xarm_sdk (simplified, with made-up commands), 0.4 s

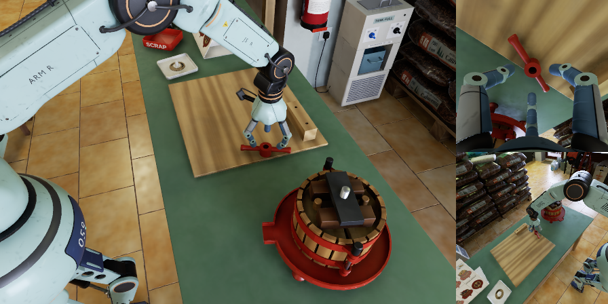R 583 165 822, 0 0 -100, 99 13 0, 65, tips 0 -41 147, 35 20 147, -35 20 147. Base. Camera 319 -445 1491, 16 65 -74, 96 -27 -3
arm.set_servo_cartesian([582.9, 164.8, 822.2, 179.8, -0.2, 97.4])
arm.set_gripper_position(392)
arm.move_thumb(0.0, -40.7, 146.7)
arm.move_index(35.3, 20.3, 146.7)
arm.move_middle(-35.4, 20.3, 147.0)
base.move(0.0, 0.0, 0.0)

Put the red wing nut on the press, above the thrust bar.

arm.set_servo_cartesian([583.0, 167.5, 787.0, 179.3, -0.1, 98.1])
arm.set_gripper_position(383)
arm.move_thumb(0.0, -40.8, 146.7)
arm.move_index(34.6, 19.6, 146.7)
arm.move_middle(-35.5, 20.4, 146.9)
